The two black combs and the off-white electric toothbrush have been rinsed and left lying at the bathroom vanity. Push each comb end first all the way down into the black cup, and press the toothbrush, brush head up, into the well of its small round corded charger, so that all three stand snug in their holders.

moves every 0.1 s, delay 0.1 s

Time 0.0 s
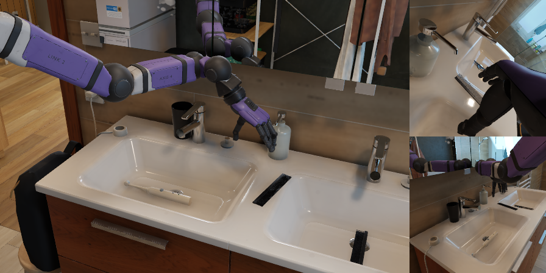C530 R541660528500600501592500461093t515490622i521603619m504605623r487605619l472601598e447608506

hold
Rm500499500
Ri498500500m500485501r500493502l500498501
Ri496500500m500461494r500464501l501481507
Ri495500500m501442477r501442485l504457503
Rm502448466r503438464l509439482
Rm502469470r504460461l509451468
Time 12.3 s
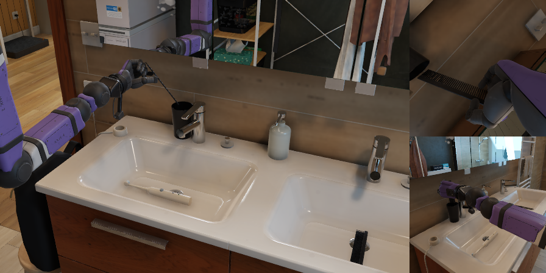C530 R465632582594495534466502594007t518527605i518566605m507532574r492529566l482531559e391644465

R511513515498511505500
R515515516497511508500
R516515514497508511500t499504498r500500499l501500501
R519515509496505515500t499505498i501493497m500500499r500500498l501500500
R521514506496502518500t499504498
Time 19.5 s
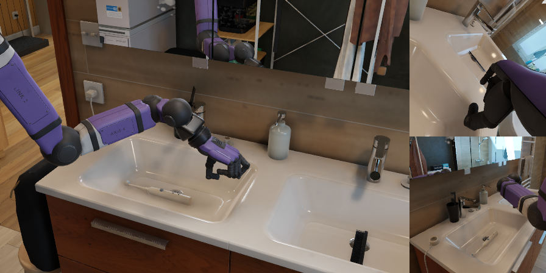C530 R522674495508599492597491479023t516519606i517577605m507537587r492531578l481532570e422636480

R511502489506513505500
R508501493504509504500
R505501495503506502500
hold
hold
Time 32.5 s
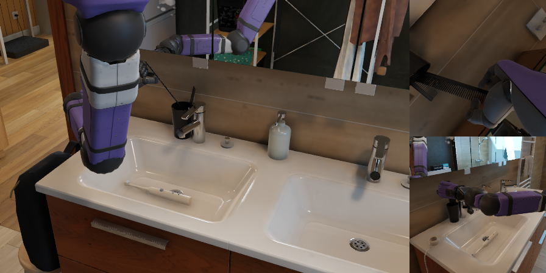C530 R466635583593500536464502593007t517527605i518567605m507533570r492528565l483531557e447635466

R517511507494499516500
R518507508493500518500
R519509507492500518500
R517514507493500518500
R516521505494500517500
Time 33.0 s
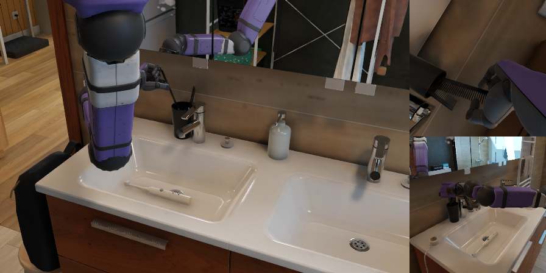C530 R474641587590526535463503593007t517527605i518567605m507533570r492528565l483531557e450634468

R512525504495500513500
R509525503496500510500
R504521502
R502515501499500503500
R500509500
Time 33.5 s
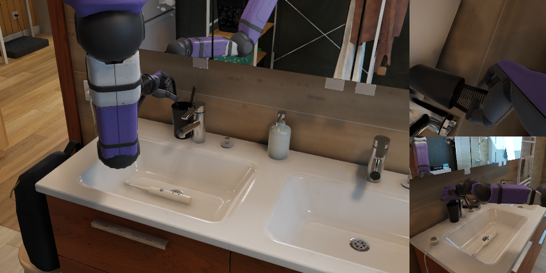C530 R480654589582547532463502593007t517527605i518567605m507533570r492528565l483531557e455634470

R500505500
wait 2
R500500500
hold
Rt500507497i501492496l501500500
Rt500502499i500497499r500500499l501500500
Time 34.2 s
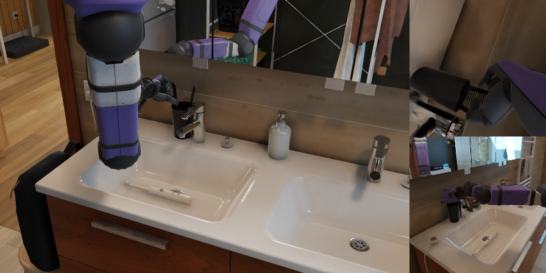C530 R480656589582548532463502593007t517527605i518567605m507533570r492528565l483531557e455634469

Rt500499500i500501500r500500501l500500501
Rt500497500i500502500r500500501l500500501
Rt500496500i500504500r499500500
Rt499493501i499509500m500500505r500500503l500500503
Rt499495501i499507500m500502509r500501506l500499505
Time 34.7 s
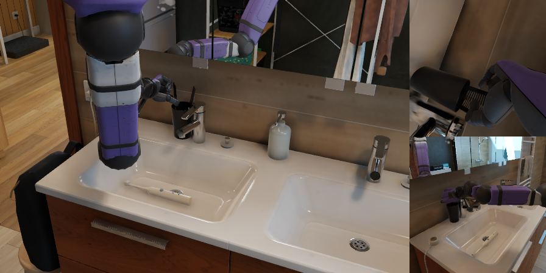C530 R480656589582548532463502593014t517523605i517571606m507533571r492528566l482531558e455634469

Rl500501508
Rt500499500m499503509l500501505
Rm499502507r500501503l500501503
R499500500i500501500m500501506r500501503l500501502
R495500498m500501503l500501502
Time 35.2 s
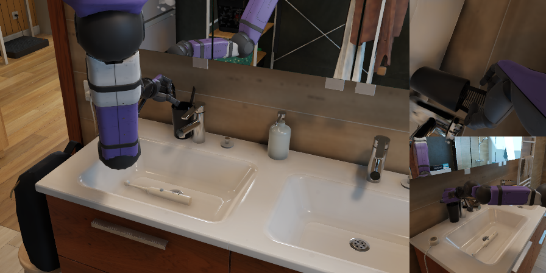C530 R479656589582548532463502593021t516520606i517576606m506536584r492530573l482531565e455634469

R488499495t500499500m500501502r499501503l500501502
R477497491m500501502r499501504l500501505
R469496488
R467495487m500500501l500501502
R473496489l500500502
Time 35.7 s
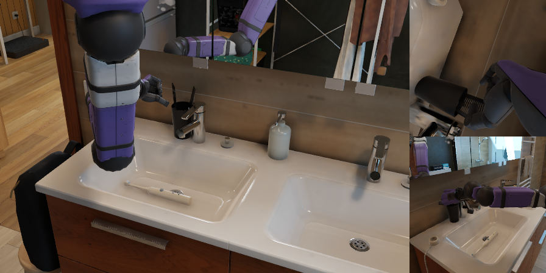C530 R468654584582548532463502593022t516519606i517577606m506537587r491531578l482532570e450635467

R484497494i500501500
hold
hold
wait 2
Rt501498503i499503504m500502504r501500500
Rt501491510i500512512m499512518r499504514l500501505
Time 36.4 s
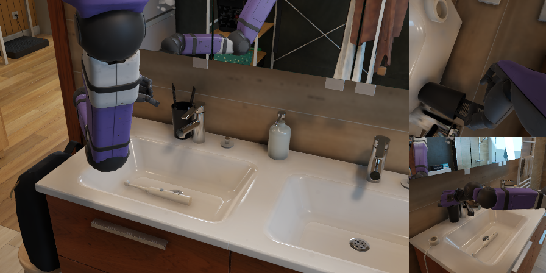C530 R464654582582548532463502593023t516519606i517577606m506536587r491531579l482532571e448634467

Rt500481515i502522513m498539534r497523535l498509521
Rt499476513i503524508m498560531r495556541l492539534
Rt497480507i502514502m500556518r498561528l489558526
Rt501489501i502504500m499535503r499552507l492555509
Rt501495500i503500500m500514499r501524498l498536494
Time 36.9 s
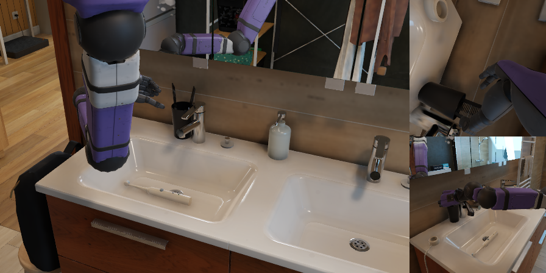C530 R464654582582548532463502593092t515493622i519604619m504597624r487586623l472576607e448634467

Rt500498499r500511498l501516494
R499501499t498505500i501497501m500496500r500500499l501501500
R497503497500501502500i500491503r500498499
R495507494500502504500t499509500i500490503m500492500r500492499l500494503
R492513488500504507500t500512500m500488500r500490499l500490504
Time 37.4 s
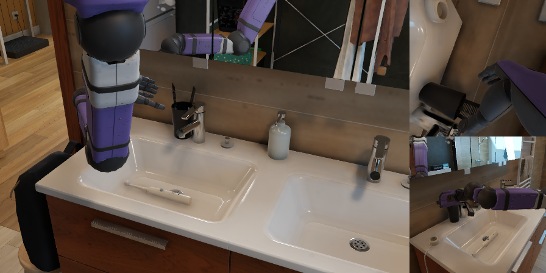C530 R463655581581549531464502593088t515495622i521598621m504600623r488600620l472596602e448635466

R489520481500506510500t500512500i500490502m500488500r500489500l500490504
R489526474500508514500t500511500i500491501m500488500r500489500l501490503
R491530470500509516500t500509500i500491501m500489500r500489500l501496501
R496533466500510517500t500507500m500495500r500496500l500497501
R500534465500510517500t500505500i500496500m500496500r500496500
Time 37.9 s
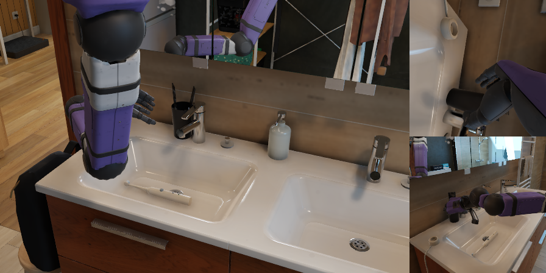C530 R458665571573564523474496596060t515510622i521585623m504585623r488585620l472584606e448637461

R506533466500510517500t500499500i500497500r500498500
R509531467500510517500t500499500i500497500
R512528469501510517500i500501500
R513526470501510517500t500504500i500498500m500498500
R514524473501509517500t500502500i500499500m500499500
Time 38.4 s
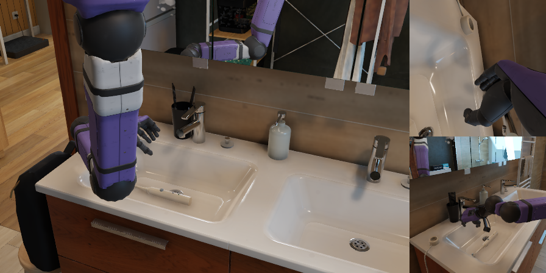C530 R461684552551585511496490599053t515513622i521581623m504581623r488581620l472582606e457643444

R513521476501509517500t500505499i500498500m500498499
R513519478501510518500t499500500i500500499m500501500
R511516481501510518500t500499500i500500499
R509514483501509517500t500498500i500501500
R507511486501509517500
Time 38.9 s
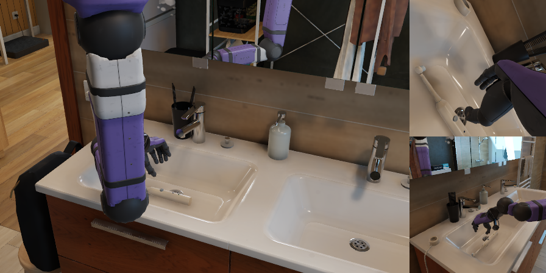C530 R466694540524597506516490598049t515515622i521580622m504580623r488581620l472582606e465644431

R506510489500509517500
R505508493500509517500
R503507496500508516500
R502505497500507514500
R501503499500505510500
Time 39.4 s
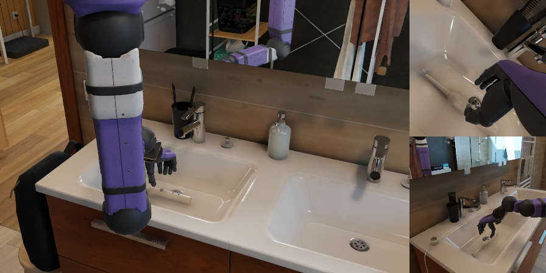C530 R468699536499600504531496595050t515515622i521581623m504580623r488581620l472582606e466644425

R501501500500504506500
R500501500500502503500
hold
R500500500
hold
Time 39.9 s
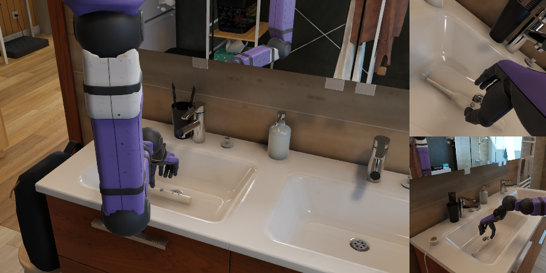C530 R468700536489599504537500593050t515515622i521581623m504580623r488581620l472582606e466644424

R500501500
R498505500500501500500
R496511500500502500500
R495518501500502500500
R496523501500502500500
R497522500500502500500
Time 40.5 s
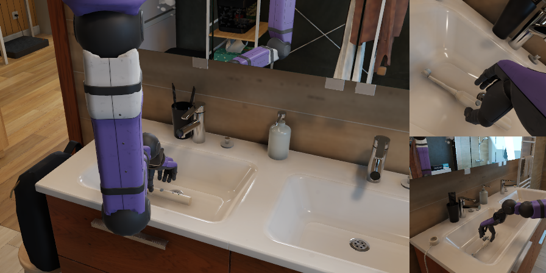C530 R466706536489599505539500592050t515515622i521581623m504580623r488581620l472582606e466644425

R498518499
R499513500
R500508500
R500504500
hold
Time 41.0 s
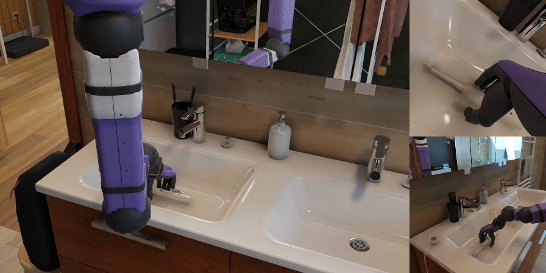C530 R466712536489599505541500591050t515515622i521581623m504580623r488581620l472582606e466644426

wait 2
Rt500504500i500495500m500495500r500495500l501495501
hold
Ri500495500m500495500r500495500l500495501
Rt500502500i500495500m500494500r500495500l500495501
Ri500495500m500495500r500495500l500495501
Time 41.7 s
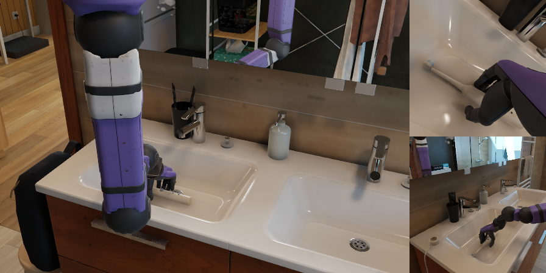C530 R466713536489599505540500591042t515518622i521575623m504575623r488576620l472577607e466644426

Rt500502500i500495500m500494500r500495500l500495500
Rt500504500i500495500m500494500r500495500l500496500
Rt500504500i500495500m500494500r500494500l500496500
Rt500505500i500495500m499494500r500495500l500494500
Rt500505500i500494500m499494500r500494500l500494500
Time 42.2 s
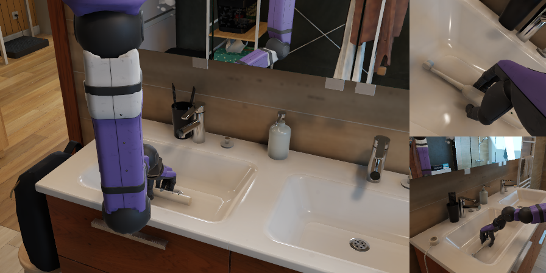C530 R466712536489599505541500591031t515522622i521568623m505567623r488569620l472571608e466644426

Rt500499500i500494500m500494500r500494500l500495500
Ri500494499m500500499r500494500l500495500
Rt500503499i500499500m500498499r500494500l500494500
Rt501516496i500497499m500497498r500497500
Rt502527492i499492498m500493498r500497499
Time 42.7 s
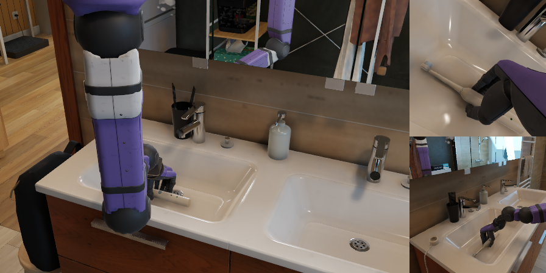C530 R466712536489599505540500591025t515521622i521562623m504562623r488561620l472561608e466644426

Rt502531489i499487496m501492497r500495498
R500499500t502528490i499485496m501491497
R500497500t501527490m501490496l501499500
R500492500i500484496
R500485501
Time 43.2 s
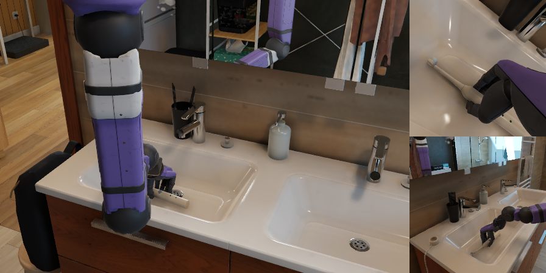C530 R466712536489599505540500591022t517526622i520563623m504562623r487561620l472559608e466644426

R500477501t500527490
R500469501
R500468500
R500474500
R500484500
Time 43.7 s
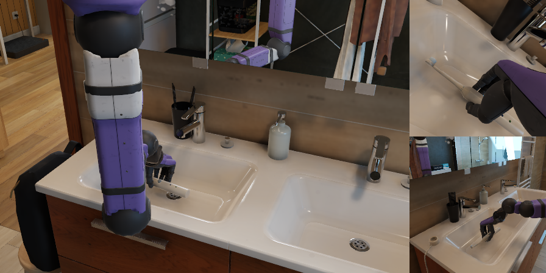C530 R466699536489599505541500591022t517525622i521562623m504561623r487560620l473559608e466644424

hold
hold
hold
hold
R497497503501500501500t499528489i499486496
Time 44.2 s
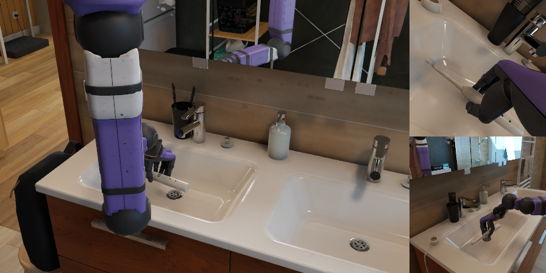C530 R466696536489599505540500591022t517525622i521562623m504561623r487560620l473559608e466644425

R493493506503501503500
R487487511505502507500
R482482515507503510500
R477475521510503513500
R474471523512503515500
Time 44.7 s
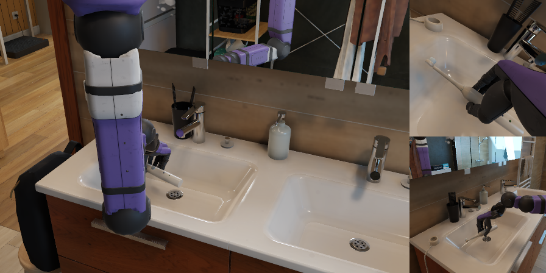C530 R458689543476596516544497590022t516525622i521562623m504561623r487560620l473559608e466644425

R473469524512503516500
R474469524512504516500
R474469526513504515500
R475470525513503515500
R476470525513502515500
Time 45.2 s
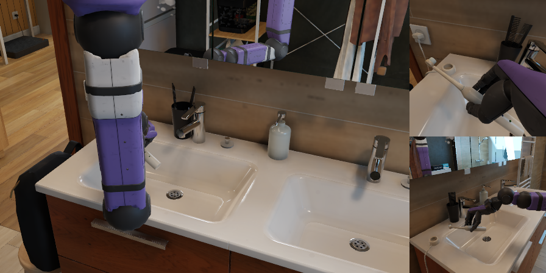C530 R443672556453580537551490585022t516525622i521562623m504561623r487560620l473559608e465644429

R478471525513502515500
R479472526513503516500
R481474525513503516500
R484476525513502515500
R485478525512502515500t499528489r501494498
